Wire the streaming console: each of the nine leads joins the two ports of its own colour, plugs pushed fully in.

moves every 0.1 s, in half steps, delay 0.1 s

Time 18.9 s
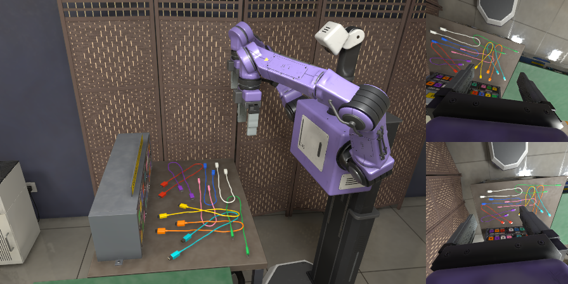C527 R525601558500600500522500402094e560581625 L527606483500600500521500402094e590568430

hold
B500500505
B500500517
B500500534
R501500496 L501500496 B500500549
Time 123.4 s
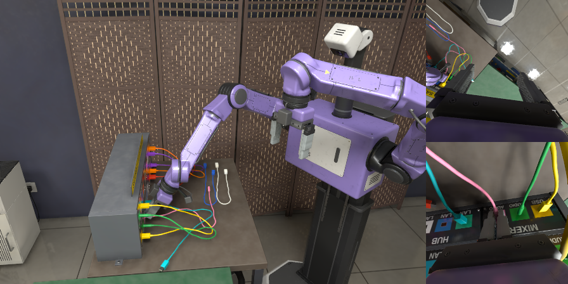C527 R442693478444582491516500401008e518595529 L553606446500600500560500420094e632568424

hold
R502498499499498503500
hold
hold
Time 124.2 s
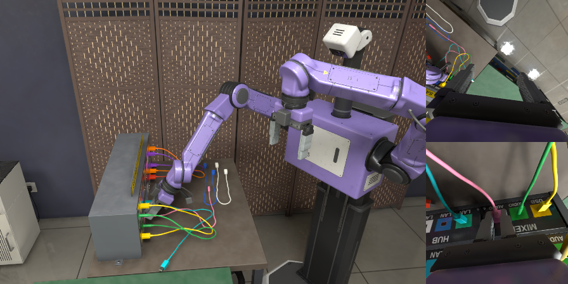C527 R442693478442581490517499401018e519593528 L553606446500600500560500420094e632568424

R533460532501486502500
R519474553501474502500
R503492568501464502500
R494500573498460501500e495470552
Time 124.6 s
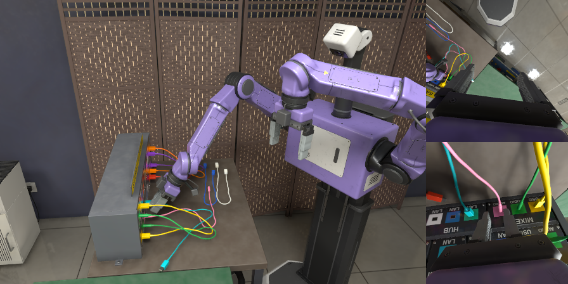C527 R447686482442580486524500403029e524584531 L553606446500600500560500420094e632568424

R492504576500458500500e481480573
R494504575500458500500e463490610
R496502575500460500500
R497502576498460501500
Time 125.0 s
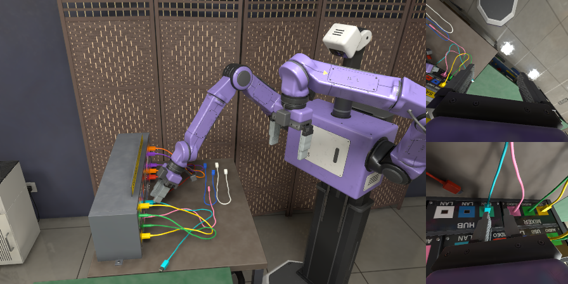C527 R446687496447580471547500412029e521580544 L553606446500600500560500420094e632568424

R495502577499458503500
R494504575499458503500
R493502571499460503500
R496502566501464502500
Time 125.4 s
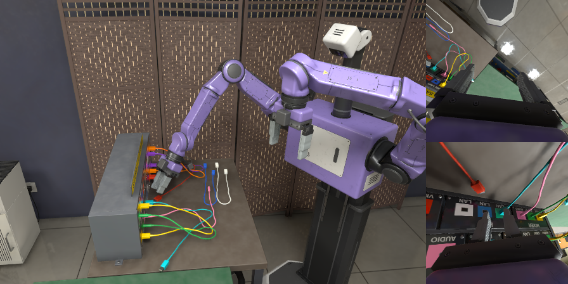C527 R445687509455579458568499427029e517581563 L553606446500600500560500420094e632568424

R499500544501476502500
R501500523
hold
hold
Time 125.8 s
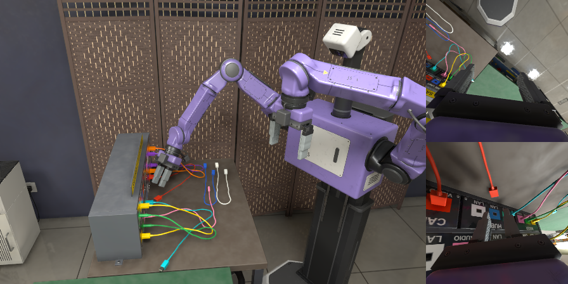C527 R445687518462578451580500440029e517582569 L553606446500600500560500420094e632568424

hold
R500520500
R500542500499500498500
R498562501
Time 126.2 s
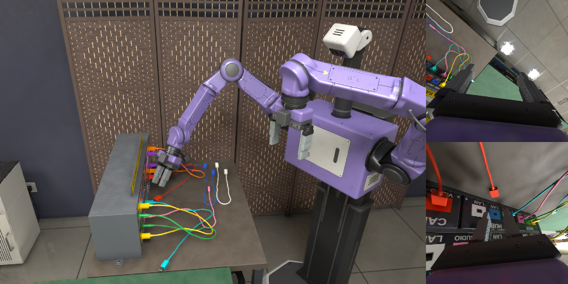C527 R445688518462579451580500439029e517582569 L553606446500600500560500420094e632568424

R497566499
R497558499
R497544497
R499528496
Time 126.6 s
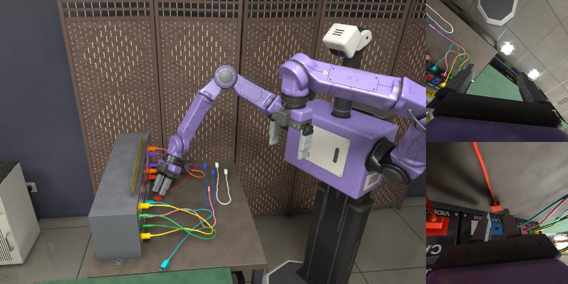C527 R445699518463579451580499440029e511591573 L553606446500600500560500420094e632568424

R501516497
hold
hold
hold
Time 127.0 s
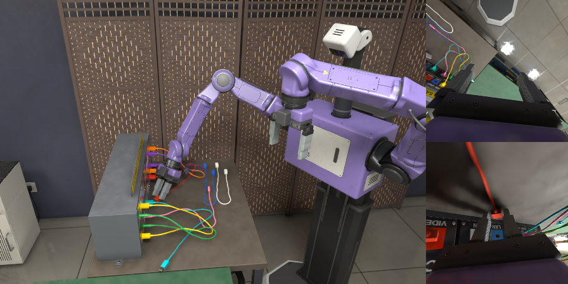C527 R444703518463579451580500439029e510595574 L553606446500600500560500420094e632568424

R500500500500500500470
hold
hold
hold
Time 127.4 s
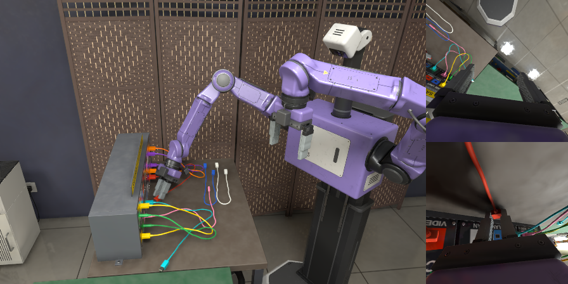C527 R444703518463579451580500439020e510595574 L553606446500600500560500420094e632568424

R500496500500502500500
R503480501500508500500
R506462500500516500500
R509456495500528500500
R512458490502536499500e517480526
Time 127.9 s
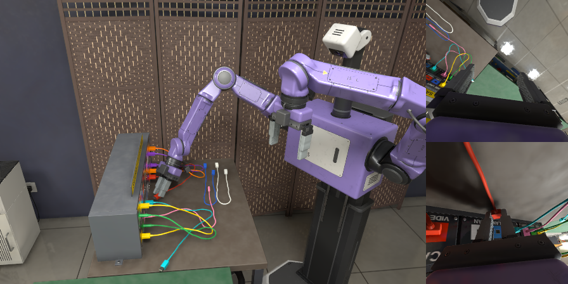C527 R445699518460579453576500435020e511592575 L553606446500600500560500420094e632568424

R511464488502542499500e511492530
R511466488500542500500e508496525
R509466489500544500500e507496517
R508464487500544500500e506490498
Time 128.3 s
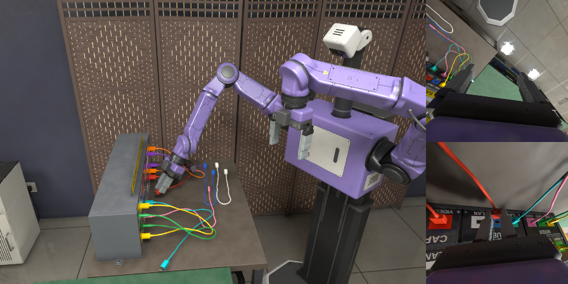C527 R447692516450579465557500418020e514590580 L553606446500600500560500420094e632568424

R510462484500544500500e507480477
R510454478500542500500e513466460
R509432462500536500500e521454445
R508410445500532500500e530444436
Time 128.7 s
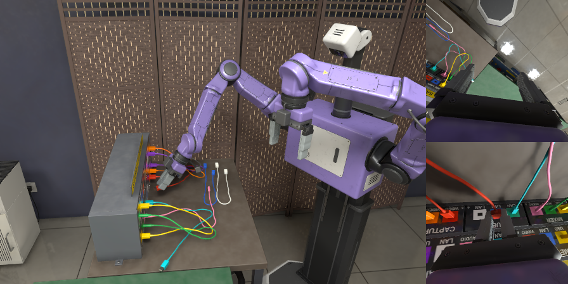C527 R448685513442579480533499405020e515587577 L553606446500600500560500420094e632568424

R508398432502532499500e534446429
R508404426502530499500
R508442418500520500500
R503486417
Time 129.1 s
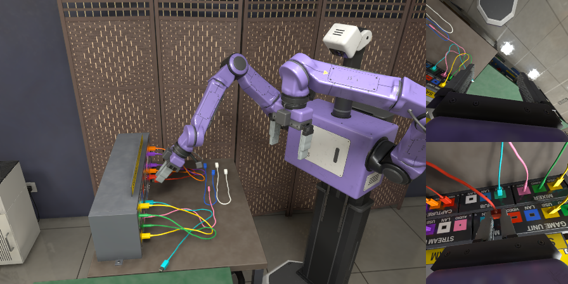C527 R450668501439579492514500401020e520577565 L553606446500600500560500420094e632568424

R487520439500502500500
R471528467
R474522489
hold
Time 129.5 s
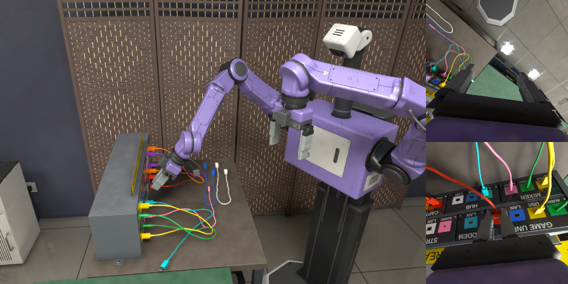C527 R447670491439579493512500401020e519579553 L553606446500600500560500420094e632568424

hold
hold
hold
hold
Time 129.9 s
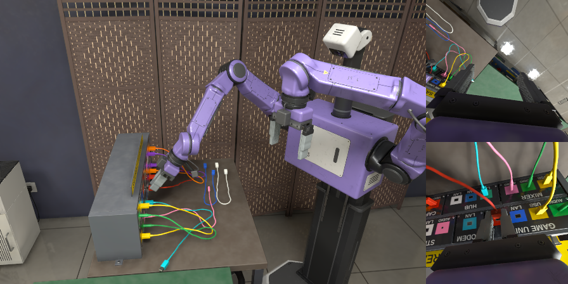C527 R446671491439579493512500401020e518581553 L553606446500600500560500420094e632568424

R494500500
R489500499e493508504
R487500498e490512503
R485500498
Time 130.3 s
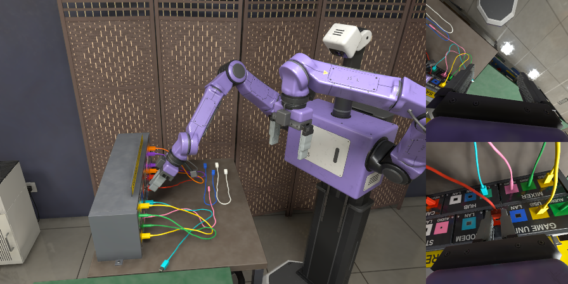C527 R445671491439579493512500401020e518581553 L553606446500600500560500420094e632568424

R482502497499500503500
R480500498
R478502496499500498500
R472506496500500494500
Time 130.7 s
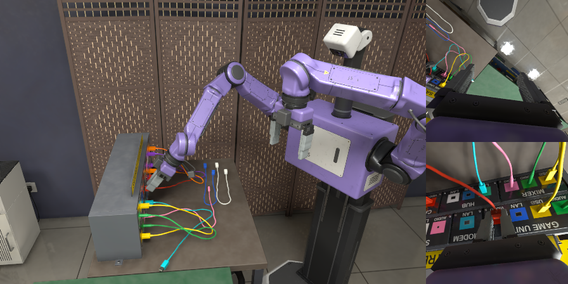C527 R443671490439579492512500401020e517583553 L553606446500600500560500420094e632568424

R467510496501500502500
R465514496498500513500
R468514497498500515500
hold
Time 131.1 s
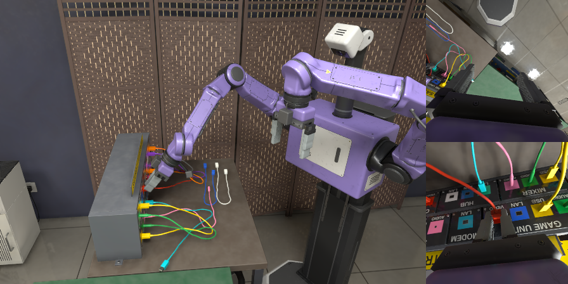C527 R441671490438578492512500401020e516585552 L554605447499600500560501420094e632568424

hold
hold
hold
R483504499500500500500
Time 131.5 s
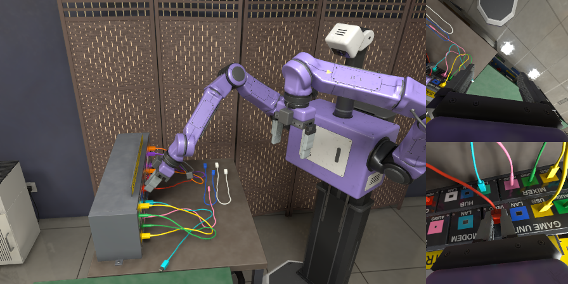C527 R441671490437578492512500401020e516584551 L554605447499600500560501420094e632568424

R494500500501500496500
R498498501
R500498500499500498510
hold
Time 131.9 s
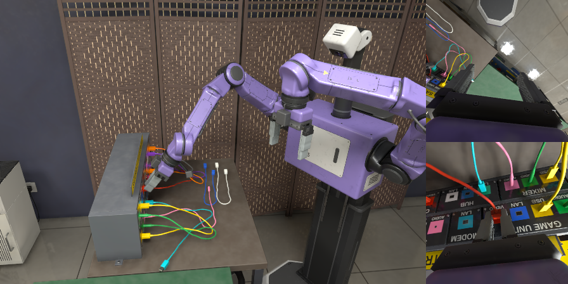C527 R441671490440579493512500401020e516583552 L553606446500600500560500420094e632568424

hold
hold
R504496501
R518476503
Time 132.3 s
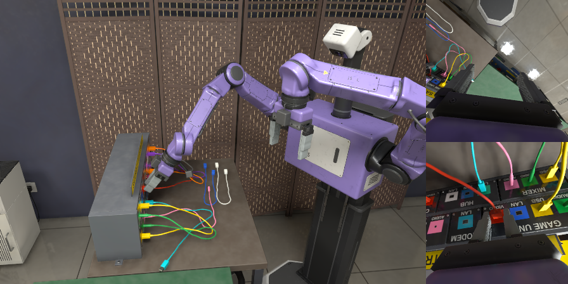C527 R441671490439579492512500401030e516583552 L553606446500600500560500420094e632568424

R535454510500504500494
R549446535501516502500e536452527
R555456569502534499500e544448526
R554476600502550499500e548450521
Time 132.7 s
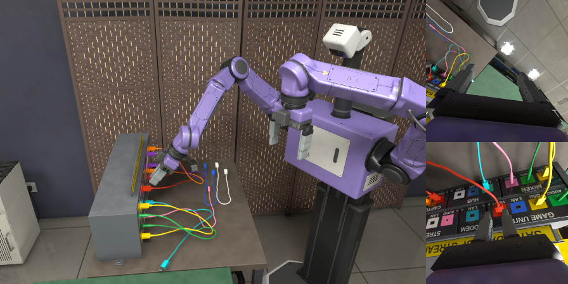C527 R447664494439579496507500400024e520578555 L553606446500600500560500420094e632568424

R550490619500562500500e550454512
R549500629500566500500e549458508
R549502631500568500500e545464505
R552502633502570499500e543468503
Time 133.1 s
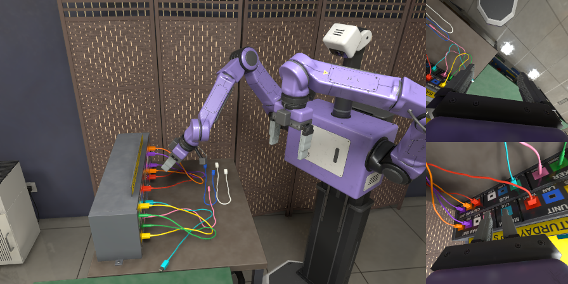C527 R457662514441579517471499404024e529569558 L553606446500600500560500420094e632568424

R554500632502570499500e539474505
R554500632501570497500e537476505
R555500629501570497500e533480506
R555502629502570499500e530484508
